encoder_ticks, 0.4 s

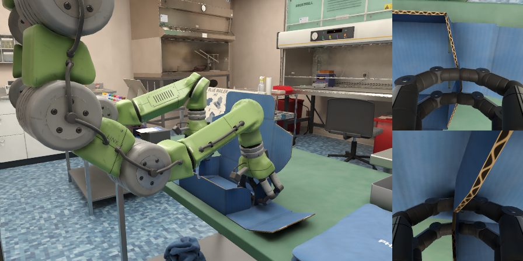R joints -8 -9 45 70 143 110 53, 552 -137 16, 28 2 -96, -16 99 -3, 0, tips 19 -8 129, 18 7 130, -18 7 128, -18 -8 129. L joints -10 -9 66 52 128 138 49, 508 123 63, 1 0 -100, -1 100 0, 0, tips 18 7 129, 18 -3 129, -18 -6 128, -18 5 128. Torso joints 745. Base. Camera -12 -693 383, 52 83 -21, 84 -54 -1
1959,1951,2561,2848,3677,3304,2645,0,19,-8,129,18,7,130,-18,7,128,-18,-8,129,1936,1942,2798,2635,3502,3613,2601,0,18,7,129,18,-3,129,-18,-6,128,-18,5,128,745,0,0,2048

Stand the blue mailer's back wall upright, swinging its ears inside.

1956,1963,2571,2822,3647,3354,2639,0,19,-9,129,18,7,129,-18,8,128,-18,-7,129,1936,1950,2783,2629,3509,3603,2605,0,19,3,127,18,4,126,-18,3,125,-18,-3,126,744,0,0,2048
